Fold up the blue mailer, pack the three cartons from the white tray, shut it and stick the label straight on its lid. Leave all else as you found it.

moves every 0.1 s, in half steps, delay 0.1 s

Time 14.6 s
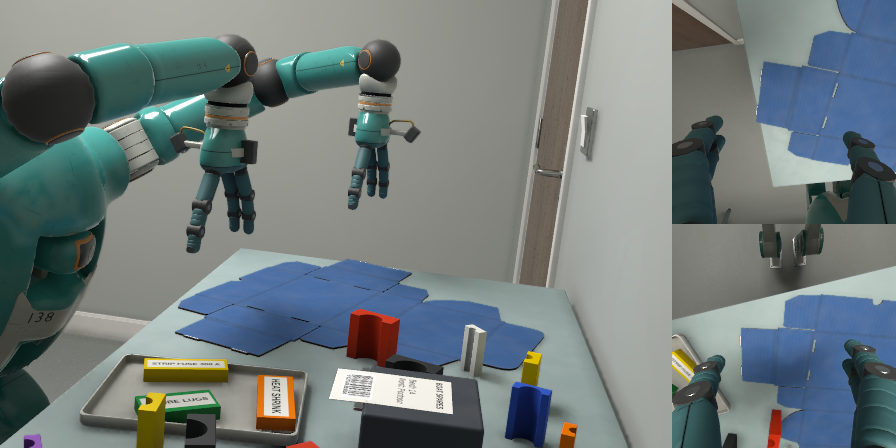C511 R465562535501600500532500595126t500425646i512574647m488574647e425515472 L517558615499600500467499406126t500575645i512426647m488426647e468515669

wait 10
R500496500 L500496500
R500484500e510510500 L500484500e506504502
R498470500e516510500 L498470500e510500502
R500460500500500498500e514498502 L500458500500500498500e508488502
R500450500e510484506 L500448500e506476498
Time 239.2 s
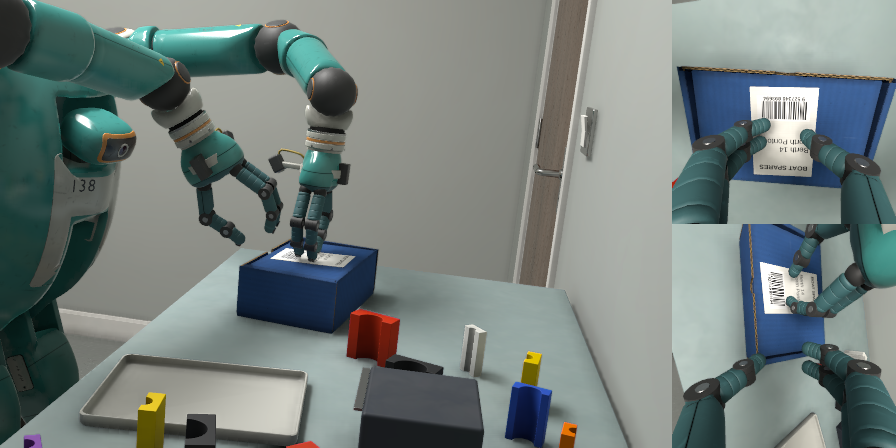C511 R476559536554584512583451474040t500471645i512528647m488528647e404496467 L493571562499600496530504595035t500526646i512477646m488472649e474496635

R512478406508500525500 L462514512494500485500m500502499
R512480410508500523500 L463512511495498487500t500501501m500503498
R505486441504500516500 L475512508495498493500t500501501m500504498
R500496478 L489510505t500500501m500503499
L495496504499500503500
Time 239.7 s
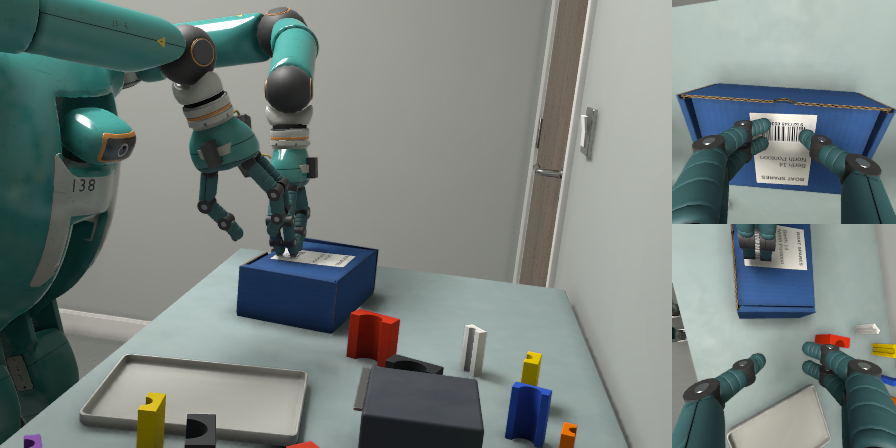C511 R478555518540590517590466472040t500471645i512528647m488528647e395493463 L487571564509599492530505595031t500525645i512477646m488476647e474492640

R501502502 L500480504t500505501i500495500m500496500
L523464508498500505500t500506501
L546460515498500510500t500504500
L564466523497500512500t500501499e503502516
L577468528495502515500i500499500e503508512
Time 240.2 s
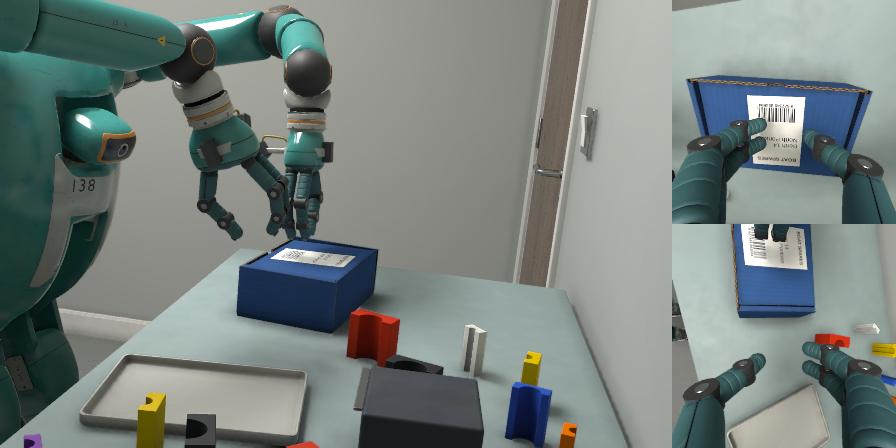C511 R478555518540590516590466472040t500471645i512528647m488528647e395493463 L495563567503600490530508595040t500530646i512473647m488473647e474491644

L582466528495502515500
L582466528495502515500
L578472525498502516500
L576470526497500514500
L553480517498500510500
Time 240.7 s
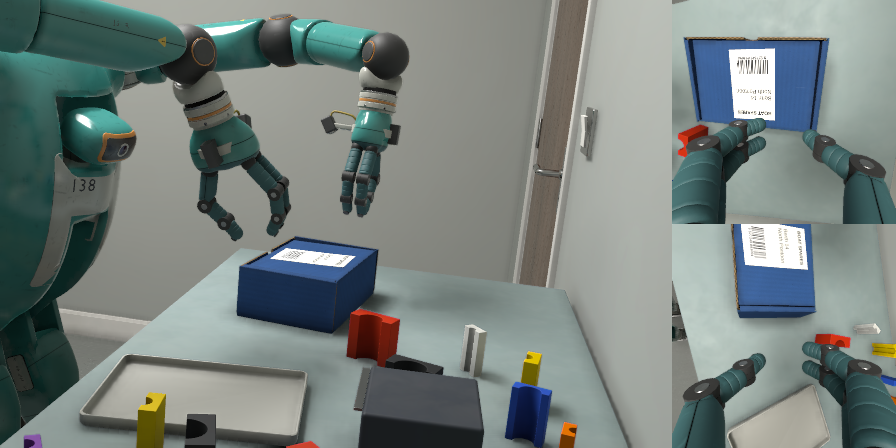C511 R478555518540590516590466472040t500471645i512528647m488528647e395493463 L516554574488598487529516594040t500529645i512472647m488472647e474496639

L523492508
hold
hold
hold
hold
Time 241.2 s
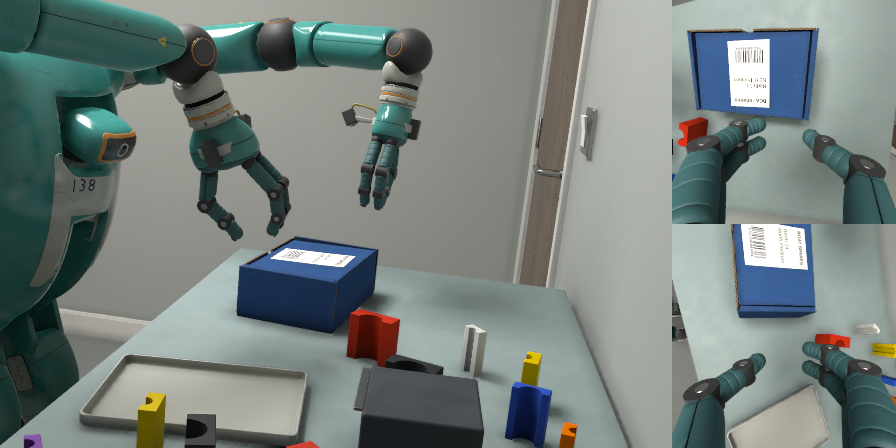C511 R478555518540590516590466472040t500471645i512528647m488528647e395493463 L519553575487598486529517594040t500529645i512472647m488472647e474496636

hold
hold
hold
hold
hold
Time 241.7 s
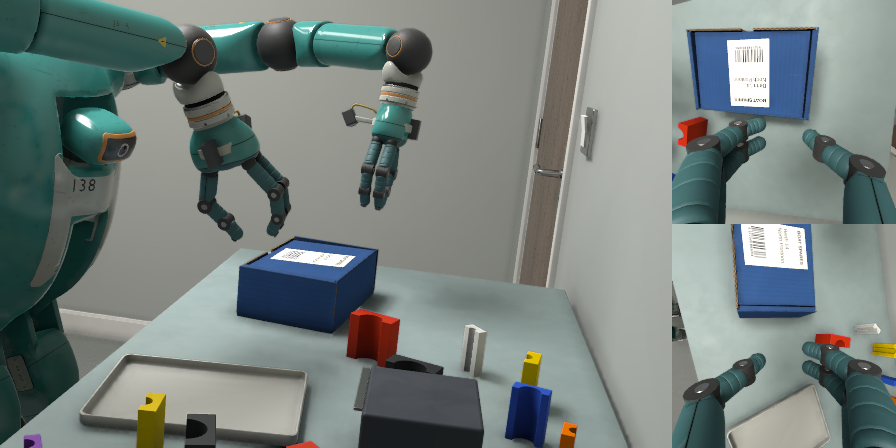C511 R478555518540590516590466472040t500471645i512528647m488528647e395493463 L519553575487598486529517594040t500529645i512472647m488472647e474496636

hold
hold
hold
hold
hold
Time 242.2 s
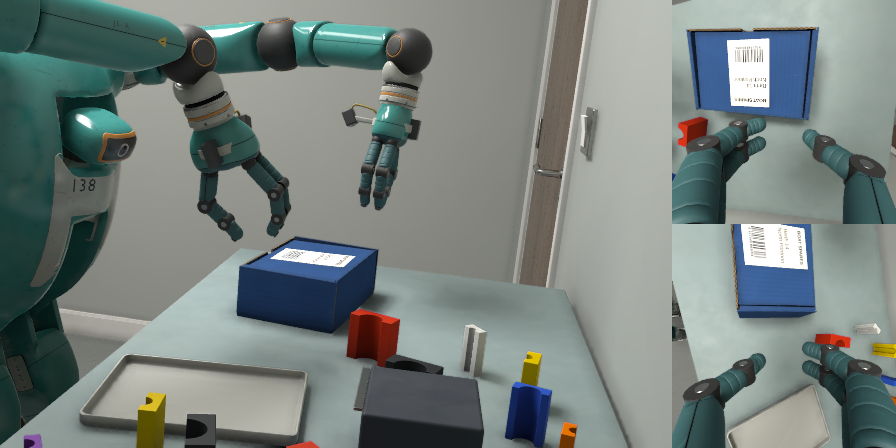C511 R478555518540590516590466472040t500471645i512528647m488528647e395493463 L519553575487598486529517594040t500529645i512472647m488472647e474496636

done
